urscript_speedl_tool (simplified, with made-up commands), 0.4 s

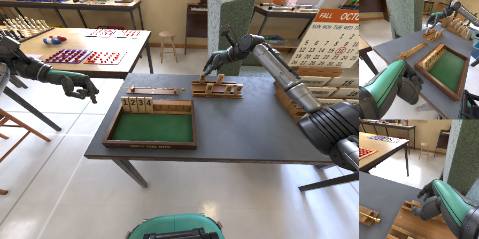R 137 305 563, -52 85 0, 2 1 100, 16, tips 15 25 124, 15 68 126, 6 43 74, -10 40 66, -22 39 59. L -308 303 329, 52 70 -49, -58 -13 -80, 0, tips 21 -44 81, 18 -48 125, 6 -43 74, -10 -40 66, -22 -39 60. Base. Head -5 33. Camera 387, 2 77 63, 100 -3 0

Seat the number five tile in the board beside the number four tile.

right: speedl(in_tool([-0.022, 0.000, 0.042, 0.00, 0.00, 0.01]), a=5)
right: rq_move(240)
right: set_thumb([0.000, 0.013, 0.000])
right: set_index([0.002, -0.020, 0.000])
right: set_middle([0.000, 0.000, 0.000])
right: set_ring([0.000, 0.000, 0.000])
right: set_little([0.000, 0.000, 0.000])
left: speedl(in_tool([0.000, 0.000, 0.000, 0.00, 0.00, 0.00]), a=5)
left: rq_move(255)
left: set_thumb([0.000, 0.000, 0.000])
left: set_index([0.000, 0.000, 0.000])
left: set_middle([0.000, 0.000, 0.000])
left: set_ring([0.000, 0.000, 0.000])
left: set_little([0.000, 0.000, 0.000])
set_base([0.000, 0.000, 0.000])
set_head([0.00, 0.00])
